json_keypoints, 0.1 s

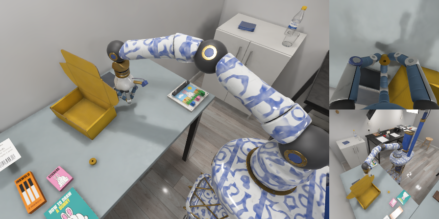R 686 0 55, -1 0 -100, 16 99 0, 19, tips 0 -16 146, 16 10 146, -16 9 145. Base. Camera 257 358 651, 33 -53 -78, -84 -55 2
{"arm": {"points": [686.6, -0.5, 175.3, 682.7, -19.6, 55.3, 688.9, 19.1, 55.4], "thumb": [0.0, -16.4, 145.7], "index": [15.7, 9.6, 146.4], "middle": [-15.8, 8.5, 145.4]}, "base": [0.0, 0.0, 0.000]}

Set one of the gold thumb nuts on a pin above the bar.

{"arm": {"points": [683.8, -4.5, 185.0, 681.3, -16.4, 65.0, 684.5, 7.9, 65.0], "thumb": [0.0, 2.9, 135.0], "index": [-10.5, -6.1, 128.4], "middle": [8.0, -3.7, 130.4]}, "base": [-0.1, -0.2, 0.000]}
